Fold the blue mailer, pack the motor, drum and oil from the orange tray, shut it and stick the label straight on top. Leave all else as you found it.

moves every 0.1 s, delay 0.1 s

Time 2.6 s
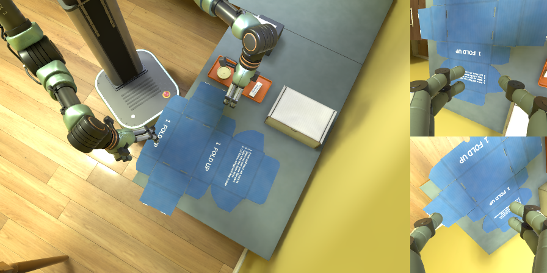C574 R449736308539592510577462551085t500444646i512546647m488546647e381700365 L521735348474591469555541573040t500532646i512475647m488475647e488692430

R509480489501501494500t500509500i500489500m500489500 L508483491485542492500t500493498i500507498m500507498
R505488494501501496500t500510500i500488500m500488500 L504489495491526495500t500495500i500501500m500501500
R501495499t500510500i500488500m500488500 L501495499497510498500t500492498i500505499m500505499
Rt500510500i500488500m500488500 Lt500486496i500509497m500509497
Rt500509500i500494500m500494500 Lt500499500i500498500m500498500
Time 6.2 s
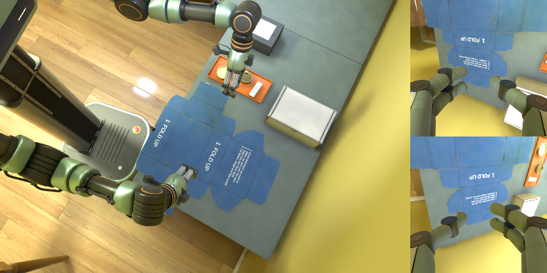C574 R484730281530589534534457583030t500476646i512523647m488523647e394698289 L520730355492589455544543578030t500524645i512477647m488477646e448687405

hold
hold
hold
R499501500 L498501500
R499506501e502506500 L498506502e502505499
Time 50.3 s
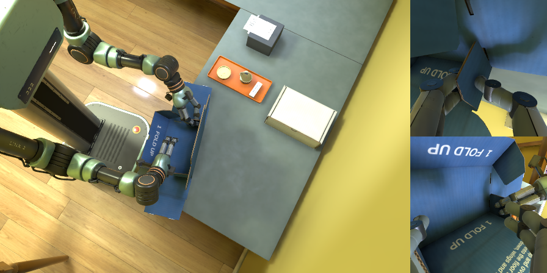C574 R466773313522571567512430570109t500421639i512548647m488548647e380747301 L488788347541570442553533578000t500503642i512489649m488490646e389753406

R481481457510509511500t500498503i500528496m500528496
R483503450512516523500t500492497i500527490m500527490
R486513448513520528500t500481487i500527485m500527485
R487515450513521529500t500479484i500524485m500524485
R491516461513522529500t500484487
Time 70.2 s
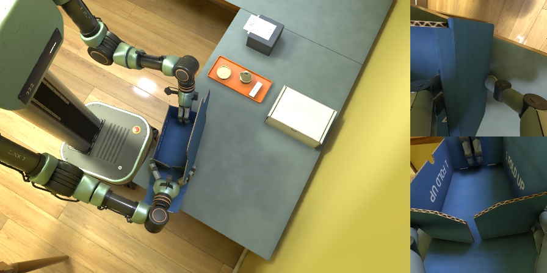C574 R468793306518547587596509475126t500415640i512575645m488576645e388740286 L479794355495593462525537589019t500516643i512479646m488479646e408750404

Lt500484494
Lt500484493i500517494m500518493
Lt500483492i500517493m500518493
Lt500482492i500518493m500519493
hold
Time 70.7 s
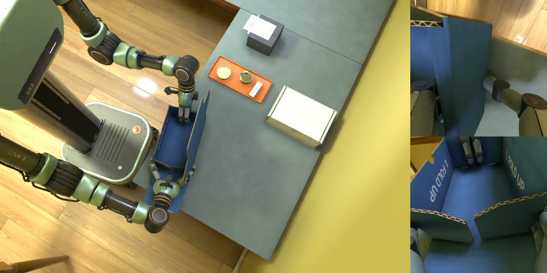C574 R468793306518547587596509475126t500415640i512575645m488576645e388740286 L479794355495593463525537589015t500514643i512482646m488482646e408750404

hold
hold
hold
L499498500
hold
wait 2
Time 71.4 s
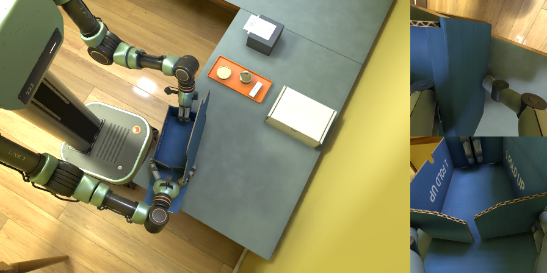C574 R468793305518546587597509475126t500415640i512575645m488576645e388740286 L479794355495593463525537589012t500513643i512483646m488483646e408750404

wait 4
L499497501495501501500
L500497502490501502500m500518492
L500498503488500503500
L500498503488500503500
hold
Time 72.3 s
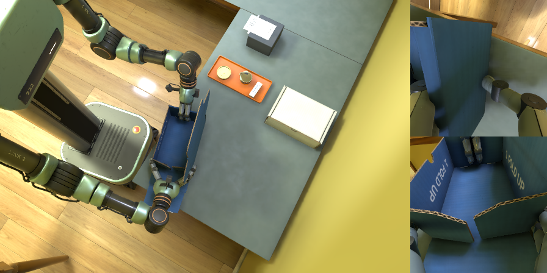C574 R468793306518546587597509475126t500415640i512575645m488576645e388740286 L479794355492587451524550583013t500513643i512483646m488483646e409751411

hold
L499496500
L499496500496501500500
hold
hold
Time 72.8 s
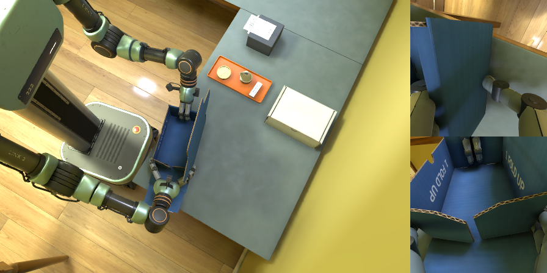C574 R468792306518546587597509475126t500415640i512575645m488576645e388740286 L479794355492586450525550583013t500513643i512483646m488483646e409751412

L499497499502500500500t500487495i500513495m500514494
L498498497508500498500t500496498i500505498m500505498
L498499496509499497500t500501500i500499500m500499500
L498500497509499498500
L498500498506500499500
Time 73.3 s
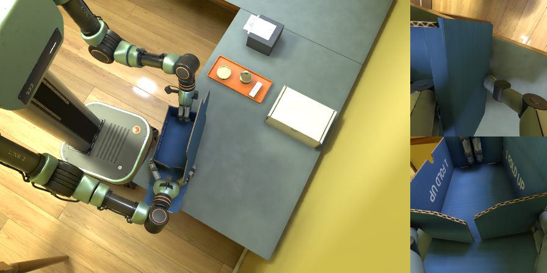C574 R467793305518546587597509475126t500415640i512575645m488576645e388740286 L479794354495592461525539589017t500516643i512482646m488482647e408751406

L499500500
Lt500497499m500502500
Lt500496499i500502500
hold
Lt500495498m500503499
L499500500i500503499
Lt500494498
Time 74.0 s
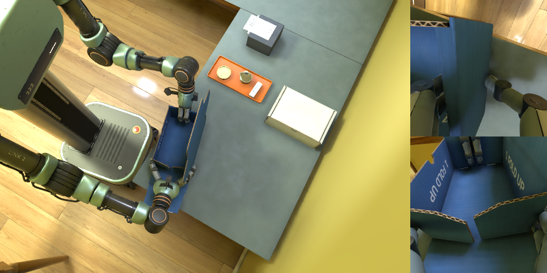C574 R467793305518547587596509475126t500415640i512575645m488576645e388740286 L479794354495593464526536590018t500516643i512481647m488482647e407750403

Lt500494498
Li500503499m500503499
Lt500493498
hold
L499499500t500495499i500507498m500508498
L499500501t500487495i500514495m500514495
L499500502499500500500t500480490i500519492m500520492
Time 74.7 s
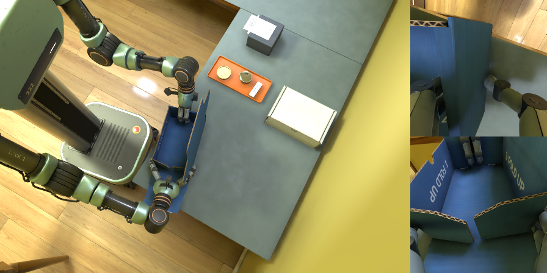C574 R467793305518547587597509475126t500415640i512575645m488576645e388740286 L479794354495593464526536590015t500515644i512483646m488483646e407750403

L499500503497500500500t500480490i500517493m500517493
L500499502496500501500t500480490i500516493m500517493
Lt500481491i500515494
hold
hold
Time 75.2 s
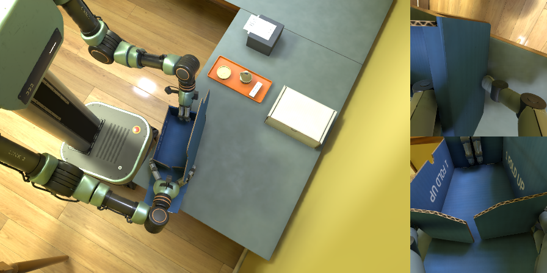C574 R468793305518547587597509475126t500414640i512575645m488576645e388740286 L479795355494592461525539589008t500512642i512487645m488487646e408751405

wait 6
L499499500
hold
hold
L499497500497500500500t500491496i500508497m500508497
L499496500495500501500t500499500i500501500m500501500
L499497499500500500500t500501500i500499500m500499500
L498499497506500498500i500500499m500500499
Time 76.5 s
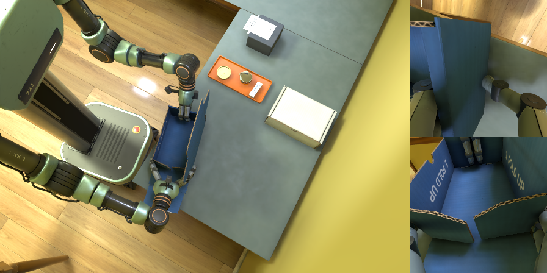C574 R467793305518547587597509475126t500414640i512575645m488576645e388740286 L479794355494591458525542587011t500513643i512485646m488485647e408751406

L498500497506500498500t500498499
Li500502499m500502499
hold
Lt500501501i500500501m500501500
Lt500497499i500503499m500504499
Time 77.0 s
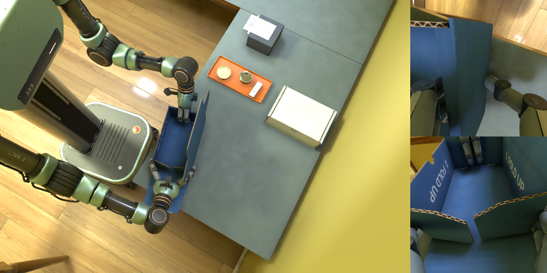C574 R467793305518547587597509475126t500414640i512575645m488576645e388740286 L479794354496593464526536590014t500516644i512485646m488485646e407750403

L499500501t500489496i500510497m500510497
L500501502t500480491i500516493m500516493
L500500502498500501500t500479490i500516493m500516493
L500499502496500501500t500480490i500515493m500515493
Lt500481491i500514494
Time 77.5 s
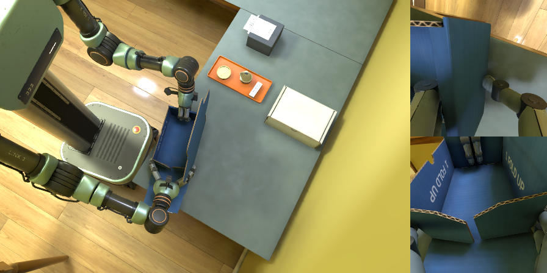C574 R467793305518547587597509475126t500414640i512575645m488576645e388740286 L479795355495593463526537589006t500512643i512489644m488489645e408750405

Lm500515494
hold
hold
L499499500
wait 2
R499499500t500507503i500495502m500493502
R498498497t500501500i500500501m500500501
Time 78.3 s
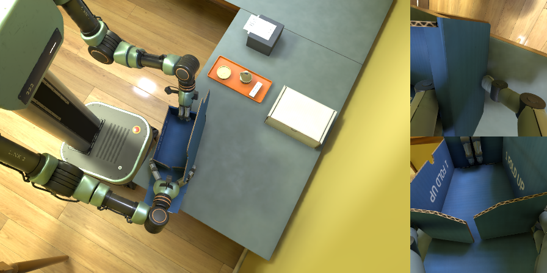C574 R467793305518547587597509475126t500414640i512575645m488576645e388740285 L479795355495592461525539589005t500511643i512490645m488490645e408751405

R496494487t500499499i500501500m500502499
R493490475t500497498i500502500m500503498 Lt500482491i500515494m500516493
R490484459t500496497i500504498m500504497
R488481453t500491493i500515491m500512492
R491487469t500495496m500511492
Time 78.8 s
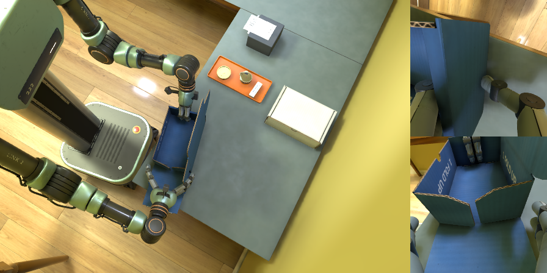C574 R464788292518547587596509475126t500411637i512579644m488580643e386737276 L479795355495592461525539589004t500511643i512490645m488490645e408751405

R496494489t500498498i500510493
Rt500501501m500504497
Ri500501499
Rt500501501
hold
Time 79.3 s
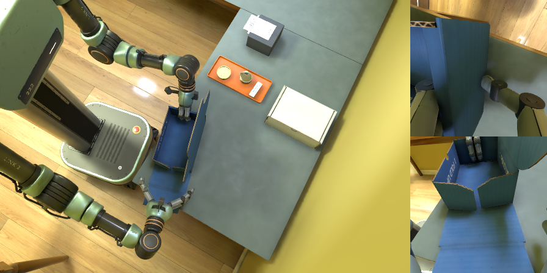C574 R463786287518547587597509475126t500408634i512591636m488590636e386737274 L479795355495592461525539589004t500511643i512490645m488490645e408751405

R498499501
hold
hold
hold
R486487493498493484500t500509507i500490507m500492506
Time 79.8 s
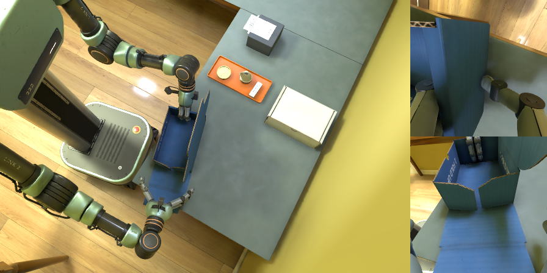C574 R462786287518547587597509475126t500408635i512591636m488590636e386737275 L479795355495592461525539589004t500511643i512490645m488490645e408751405

R474475488496485469500t500513509i500487509m500488508
R473471490496482463500t500514509i500486509m500488508
R480472497496481462500t500514506i500486506m500488507
R488473503496481462500t500512503i500486503m500489504 L500499498
R493474507497482464500i500488501m500488502 L501499495
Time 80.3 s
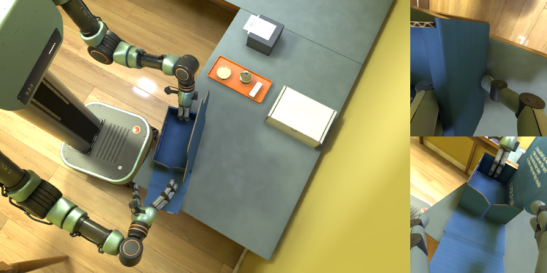C574 R452774283519544588588453504126t500425645i512574646m488576645e373741271 L479794355495592461525539589004t500511643i512490645m488490645e408751405

R495475510497482463500t500503500i500489500m500489501 L502499491
R497476513496482462500i500495500m500495500 L502499488
R499478518496482463500t500504500i500497500m500495500 L502498487
R502480523499482465500t500505500i500498500m500498500 L502499488
R507484532509482470500t500509502i500490501m500491501 L501499491
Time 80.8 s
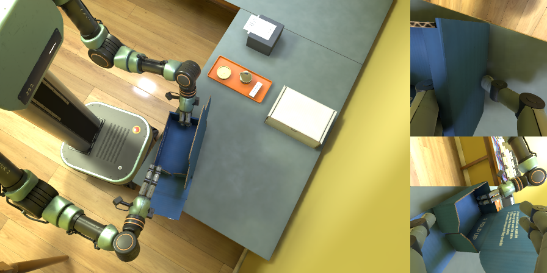C574 R451760291516537591526409532111t500434646i512561646m488563647e370743272 L480795348495592461525539589004t500511643i512490645m488490645e409749399

R513488542518483477500t500503500i500499500m500498500 L501499494
R516494550519488488500t500502500i500498500m500498500 L501499497
R516499554515492496500t500512501i500493501m500492501
R514501555t500500499i500501500m500499500
R512501556502499500500t500498499i500504500m500503500
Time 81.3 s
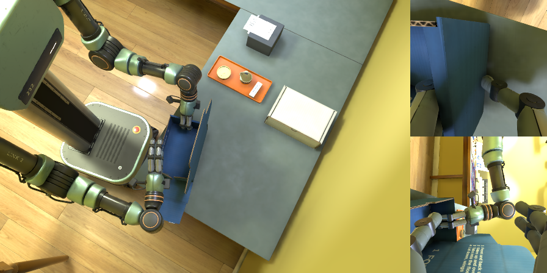C574 R459757314503509600500400509095t500443647i512554647m488556648e383743285 L481795346495592461525539589004t500511643i512490645m488490645e410748398

R511501556m500505499
R512502554
R513504554501501500500
R512505551
R506506530
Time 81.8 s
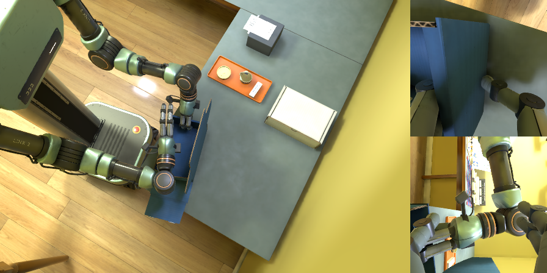C574 R467759347503507600500400507104t500438646i512560647m488560647e389743308 L481795346495592461525539589004t500511643i512490645m488490645e410748398

R501508511498500500500
R499510501
R499509499
hold
R498503500
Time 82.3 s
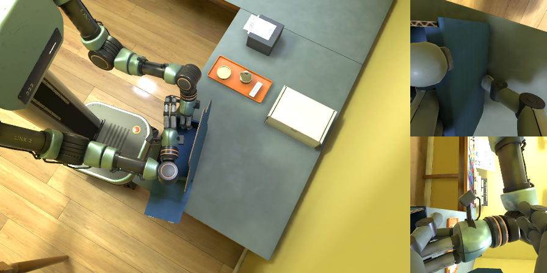C574 R468763350503509600500400509099t500444647i512560647m488560647e390742309 L481795346495592461525539589004t500511643i512490645m488490645e410748398

Rt500493499
Rt500492498
Rt500490498
Rt500489498
R498503499t500488497
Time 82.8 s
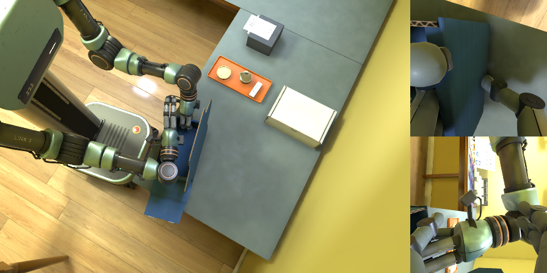C574 R468763350503509600500400509099t500444647i512560647m488560647e390742309 L481795346495592461525539589004t500511643i512490645m488490645e410748398

R498506499t500488497
R498509498t500486497
R498510498t500484497
R498511497t500481496
R498512498t500477495
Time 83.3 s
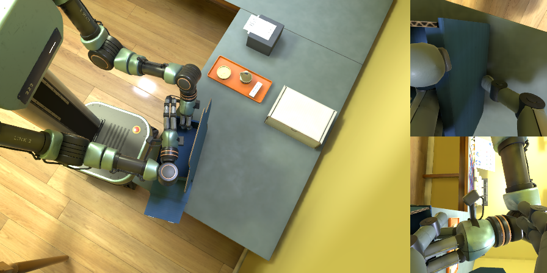C574 R468765349503508600499400508093t500450647i512560647m488560647e391742308 L480795346495592461525539589004t500511643i512490645m488490645e410748398

R498512498t500473494 Lt500482491i500515492
R498511498t500470493
Rt500466492
R498510499t500463491
Rt500461489
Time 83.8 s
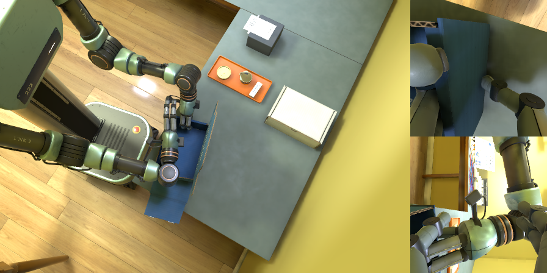C574 R468766349503508600499400508091t500452647i512560647m488560647e391742308 L480795346495592461525539589004t500511643i512490645m488490646e410748398

Rt500459488
R498511499t500458487
Rt500458486
Lt500485493i500514493m500514493
R498514498 Lt500489495i500510495m500511495
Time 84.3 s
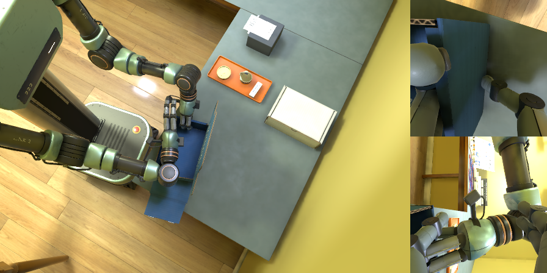C574 R468765349503508600499400508093t500450647i512560647m488560647e391742308 L480795346495592461525539589004t500511643i512490645m488490646e410748398

R498515497 Lt500492497i500508496m500509496
Rt500460487 Lt500494498i500506497m500507497
Lt500496499i500505498m500506497
R498514498t500460487 Lt500497499m500505497
Rt500461487 Lt500497499i500504498
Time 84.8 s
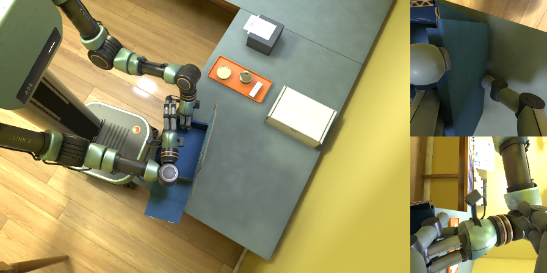C574 R468765349503507600499400507092t500451647i512560647m488560647e392741308 L480795346495592461526539589006t500512644i512489646m488489646e410748398

Lt500498499m500504498
Li500503499
Lt500498500m500503499
Lt500497500m500504499
hold
Lt500496499i500504499
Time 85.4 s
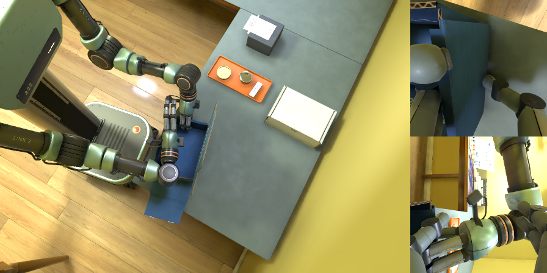C574 R468766349503507600499400507092t500451646i512560647m488560647e392741308 L480794346495592461526539588007t500513645i512489646m488489646e410748398

R498514497
R498516496
R498517496
Lt500496499m500505498
hold
hold
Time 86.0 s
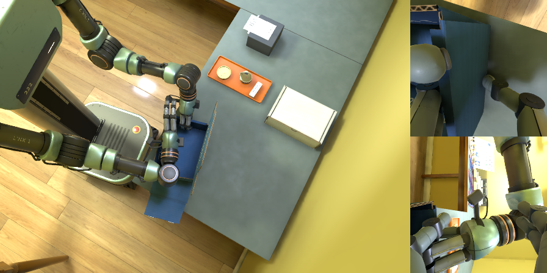C574 R468766349503507600499400507090t500453645i512560647m488560647e392741307 L480794346495592461526539588007t500513645i512489646m488489646e410748398

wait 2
R498515497
Lt500495498i500505498
R498506498 Lt500493497i500507497m500507497
R499495500
R499488499 Lt500493497
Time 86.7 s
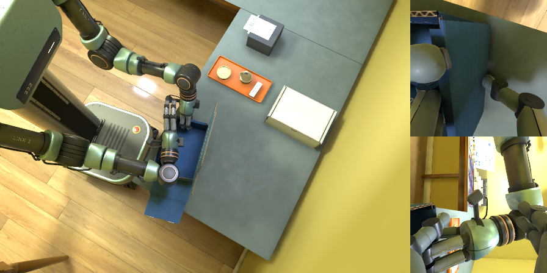C574 R468765349503508600499400508096t500447645i512560647m488560647e391742309 L480794346495592461526539588006t500512644i512489646m488489646e410748398

R498486495
R495487483t500477491 L502500502
R491490470t500485494 L505500505
R488491457t500501502 L510499510
R486491450t500517508 L513499513
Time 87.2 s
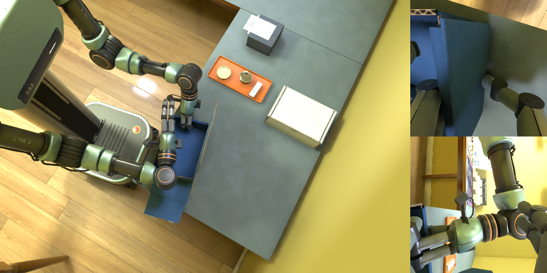C574 R466758341503509600500400509126t500416637i512560647m488560647e387744303 L482794347495592461526539588006t500512644i512489646m488489646e412748400

R486494447t500521508 L515500515
R487496451t500516505 L515500514
R487498452 L512500512
R488499455500501500500 L508499509
R492499470500502500500 L504499505
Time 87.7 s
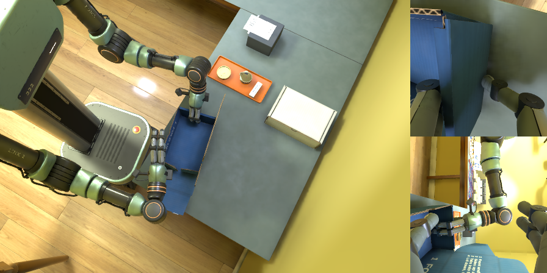C574 R459756313503509600500400509106t500437645i512560647m488560647e383743285 L490794354495592461525539588006t500512644i512489646m488488646e419747405

R496499489
hold
R499499502
R500499501 L499500501t500495498i500506498
R503503485492504499500 L499499501t500498499i500502499m500503499
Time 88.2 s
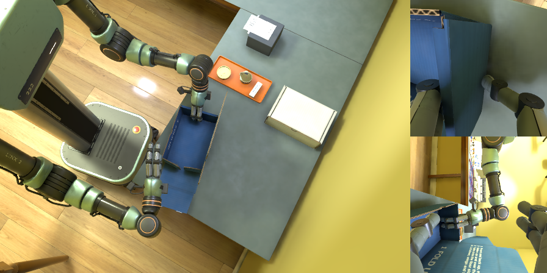C574 R457756308505509599500400509105t500438645i512560647m488560647e382742283 L491794355495592461525539589006t500512644i512489646m488488646e419747406

R508507466482509499500 Lt500501500i500499500m500499500
R510509455476512499500 L499494500t500502500i500498500m500498500
R510510455476511499500 L499489500t500503500i500497500m500497500
R507514456478510499500 L499477500497500501500t500504500i500496500m500496500
R504518457479509500500 L500466501492501502500t500511501i500488500m500489500
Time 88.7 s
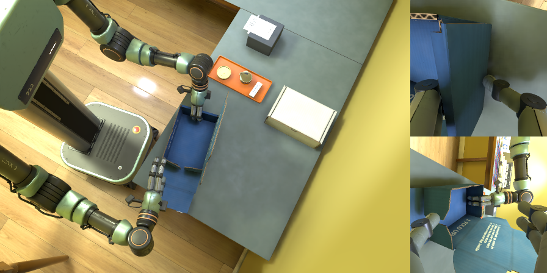C574 R462761288521542588504409542105t500438645i512560647m488560647e378739272 L490791355494592461525539588012t500515644i512487646m488486647e420747406

R501522461482507501500 L501460502484502504500t500519501i500481500m500481500
R500523466485506501500 L501458503476502506500t500525501i500475500m500475500
R500527475487505501500 L501459504470503508500t500528500i500472500m500473500
R500533488490503502500 L500463503467504509500t500526500i500472500m500472500
R500535498494502502500 L500467501465504510500t500519500i500478500m500479500
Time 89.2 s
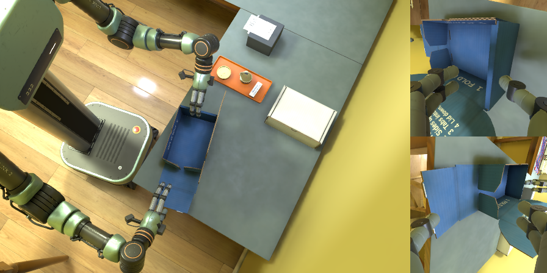C574 R463776269529566570512426566105t500438645i512560647m488560647e376738268 L491769355483569429522573565072t500545646i512457647m488457647e427745423

R500521501497501500500 L500477498465503510500t500512500
R500506501 L499487494468503509500
R499499501499500500500 L496499491477502506500
L494508490486501503500
L494514494494500501500
